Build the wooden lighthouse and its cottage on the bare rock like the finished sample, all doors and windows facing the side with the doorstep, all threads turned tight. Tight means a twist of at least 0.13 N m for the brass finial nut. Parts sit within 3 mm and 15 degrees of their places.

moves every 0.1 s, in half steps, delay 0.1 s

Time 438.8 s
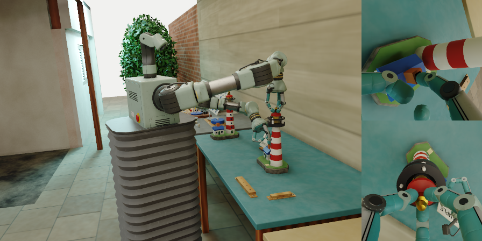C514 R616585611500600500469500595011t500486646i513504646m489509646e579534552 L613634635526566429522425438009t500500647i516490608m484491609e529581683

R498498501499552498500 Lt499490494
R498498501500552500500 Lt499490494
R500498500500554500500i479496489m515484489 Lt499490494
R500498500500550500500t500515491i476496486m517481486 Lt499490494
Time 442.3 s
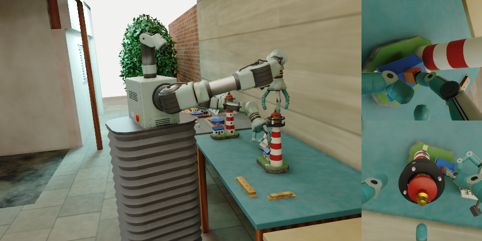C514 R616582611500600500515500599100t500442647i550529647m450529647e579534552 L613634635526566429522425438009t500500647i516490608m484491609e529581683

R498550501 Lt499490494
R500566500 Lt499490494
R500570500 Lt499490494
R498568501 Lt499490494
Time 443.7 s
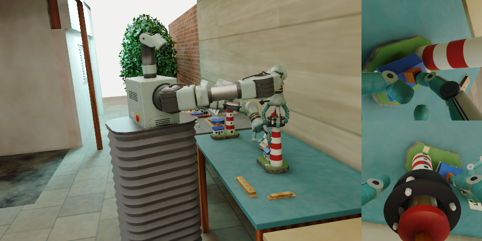C514 R616601611500600500514500599092t500448647i547527647m452527647e581546550 L613634635526566429522425438009t500500647i516490608m484491609e529581683

Ri496498500 Lt499490494
Rt500500499i496498500m504498500 Lt499490494
Rt500503500i496498500m504498500 Lt499490494
Rt500504500i496497500m504498500 Lt499491494
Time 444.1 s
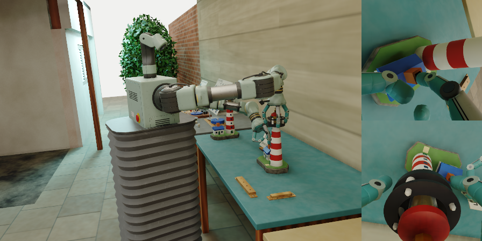C514 R616601611500600500514500599085t500448646i543525647m456525647e581546550 L613634635526566429522425438009t500500647i516490608m484491609e529581683

Rt500505500i496497500m504498500 Lt499491494
Rt500505500i500500499m504498500 Lt499490495
Rt500505500m500500499 Lt499490495
Rt500501500i498499500m502499500 Lt499490495
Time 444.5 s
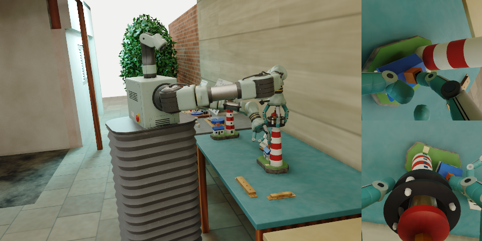C514 R616601611500600500515500599079t500453647i542524647m458524647e581546550 L613634636526566429522425438009t500500647i516490608m484491609e529581683

Rt500507499i489494499m510494498 Lt499490494
Rt500513498i481489497m519490497 Lt499490494
Rt500516497i478487495m522488495 Lt499490494
Lt499490494
Lt499490494
Lt499490494
Lt499490494
Lt499490494
Lt499490494
R498498501498496501500 Lt499490494
R498498501498492501500 Lt499490494
R498498501500488500500 Lt499490494
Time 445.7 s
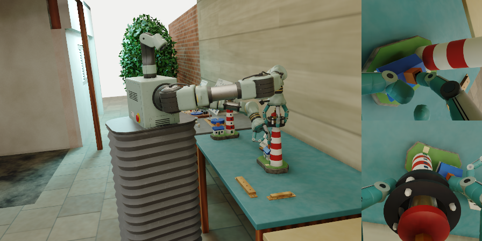C514 R616601611500600500513500599077t500455646i541523646m459523647e581546550 L613634635526566429522425438009t500500647i516490608m484491609e529581683

R498498501499488498500 Lt499490494
R498498501499488498500 Lt499490494
R498498501500488500500 Lt499489494
R498498501500488500500m523491495 Lt499490495
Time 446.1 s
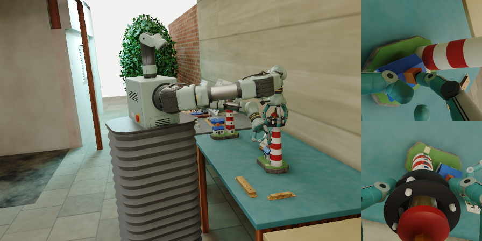C514 R616601611500600500506500600077t500454646i540524646m458522647e581545550 L613634635526566429522425438009t500500647i516490608m484491609e529581683

R498498501500488500500 Lt499490495
Lt499490494
Lt499489494
Lt499489494
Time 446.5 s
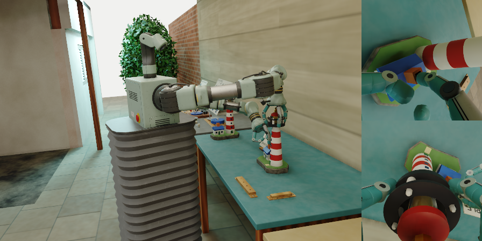C514 R616601611500600500502500600077t500455646i540524646m458522647e581545550 L613634635526566429522425438009t500500647i516490608m484491609e529581683

Ri481486495m523493495 Lt499489494
Lt499490494
Lt499490494
Lt499490494
Lt499490494
Lt499490494
Rt500511498i486490497m517494497 Lt499490494
Rt500503500i496497500m505499500 Lt499490494
Rt500499500i501500500m499500500 Lt499490494
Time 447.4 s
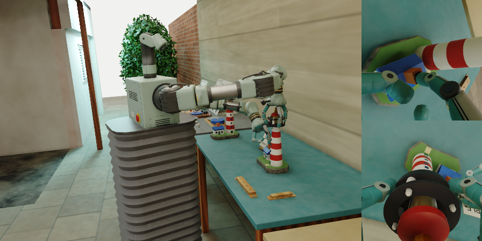C514 R616601611500600500502500600079t500454647i540525647m457523647e581545550 L613634635526566429522425438009t500500647i516490608m484491609e529581683

Rt500498500i502501500m498501500 Lt499490494
Rt500497500i503501500m498502500 Lt499490494
Rt500495500i504502500m497503500 Lt499490494
Rt500490500i509504500m493506500 Lt499490494
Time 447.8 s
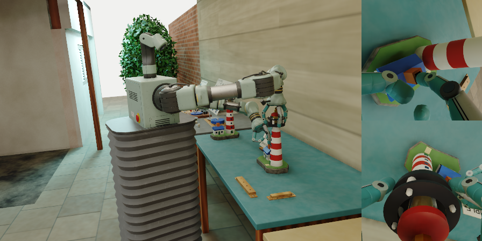C514 R616601611500600500501500600087t500449647i544526647m454525647e581545550 L613634635526566429522425438009t500500647i516490608m484491609e529581683

Ri507503500m495504500 Lt499490494
Lt499490495
Rm499501500 Lt499490495
R498492501 Lt499490495
R498472501 Lt499490494
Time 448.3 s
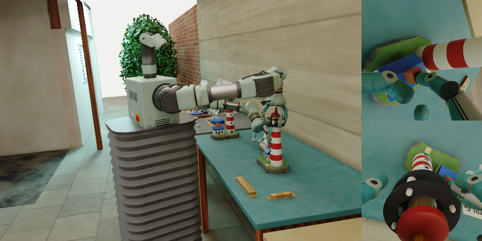C514 R616601611500600500501500600099t500442647i550529647m450528647e581545550 L613634636526566429522425438009t500500647i516490608m484491609e529581683

R498448501 Lt499490494
R498432501 Lt499490494
R498428501 Lt499490494
R499430503 Lt499490494
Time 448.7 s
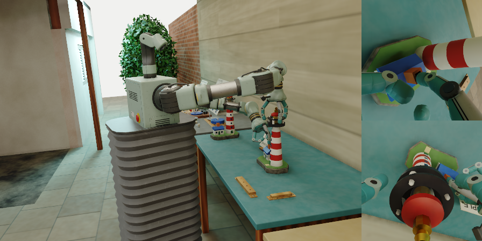C514 R616591611500600500501500600099t500442647i550529647m450529647e580539551 L613634635526566429522425438009t500500647i516490608m484491609e529581683

R499436503 Lt499490494
R498456501 Lt499490494
Lt499491494
Lt499491494
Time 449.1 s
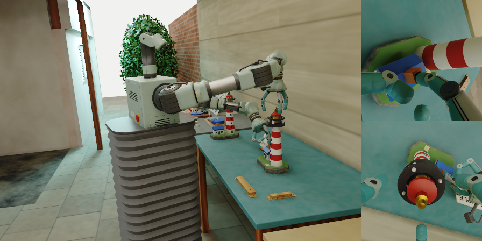C514 R616583611500600500501500600099t500442647i550529647m450529647e579533552 L613634635526566429522425438009t500500647i516490608m484491609e529581683

Lt499490494
Lt499490495
Rt500506500i496497500m504498500 Lt499490495
Rt500513500i490494500m510495500 Lt499490495
Ri489494500m510494500 Lt499490494
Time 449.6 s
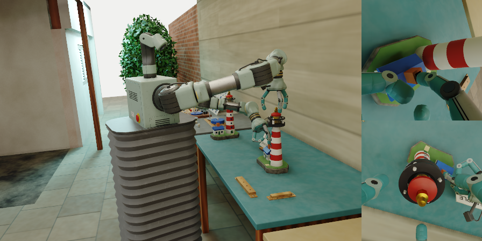C514 R616582611500600500501500600085t500451647i544525647m455526647e579533552 L613634636526566429522425438009t500500647i516490608m484491609e529581683

Ri489494500m510494500 Lt499490494
Rt500509500i490494500m510494500 Lt499490494
Rt500511500i490494500m511494500 Lt499490494
Rt500512500i490494500m511494500 Lt499490494
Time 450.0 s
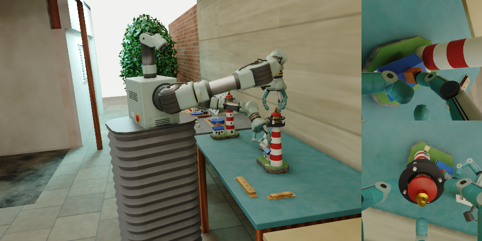C514 R616582611500600500501500600059t500462647i532518647m467519647e579533552 L613634635526566429522425438009t500500647i516490608m484491609e529581683

Rt500512500i489494500m511494500 Lt499490494
Rt500512500i489494500m511494500 Lt499490494
Rt500512500i490494500m511494500 Lt499490494
Rt500504499i496497498m505497498 Lt499490494
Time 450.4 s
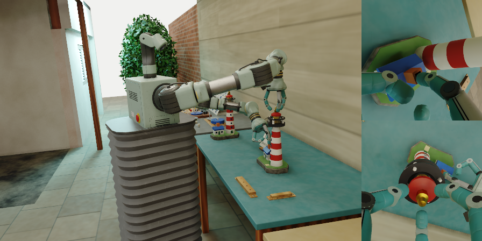C514 R616582611500600500501500600030t500477647i520512647m480512647e579533552 L613634635526566429522425438009t500500647i516490608m484491609e529581683

Rt500509497i489494495m511493495 Lt499490494
Rt500502499i497499499m503498499 Lt499490494
Rt500507498i492496497m508495497 Lt499490494
Rt500499502i503501503m497502503 Lt499490494
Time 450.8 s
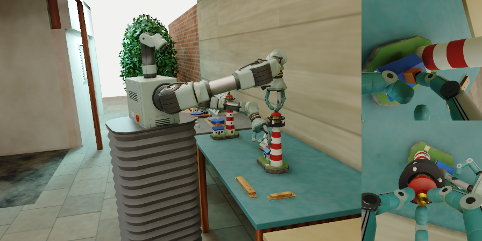C514 R616582611500600500501500600016t500482645i513508644m487508644e579533552 L613634635526566429522425438009t500500647i516490608m484491609e529581683

Rt500502499i498498499m503498499 Lt499489494
Rt500507497i491495496m510495495 Lt499489494
Rt500498501i503502501m497502501 Lt499489494
Ri505503503 Lt499489494
R498498501i507504504m494504503 Lt499489494
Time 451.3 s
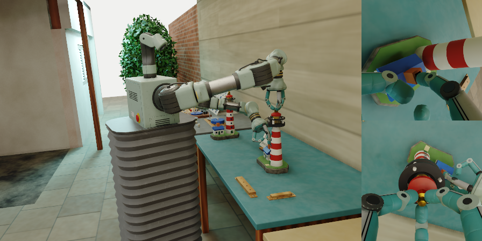C514 R616583611500600500501500600019t500482646i515508645m485509645e579533552 L613634635526566429522425438009t500500647i516490608m484491609e529581683

Ri503502502 Lt499489494
Rm499500500 Lt499490494
Lt499490494
R499504503 Lt499490494
R499508503 Lt499490494
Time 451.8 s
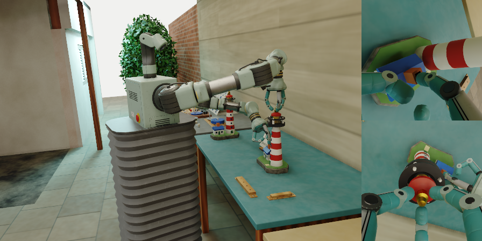C514 R616583611500600500501500600024t500480647i518510647m482510646e579534552 L613634635526566429522425438009t500500647i516490608m484491609e529581683

R497512503 Lt499490494
R496510501 Lt499490494
Lt499490494
R498502501 Lt499490494
